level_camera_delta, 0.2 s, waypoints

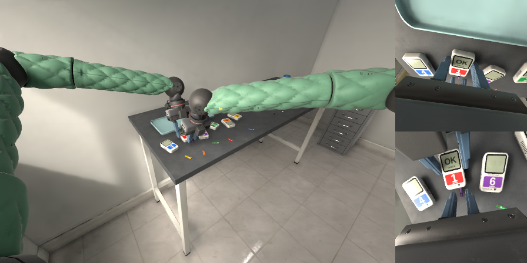R -23 404 552, -18 94 29, 86 0 52, 20. L -63 411 606, 18 94 -29, 86 -1 51, 45. Camera 429, 0 55 83, 100 0 0

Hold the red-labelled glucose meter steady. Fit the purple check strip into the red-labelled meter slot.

R509484486 L500500500500500500519
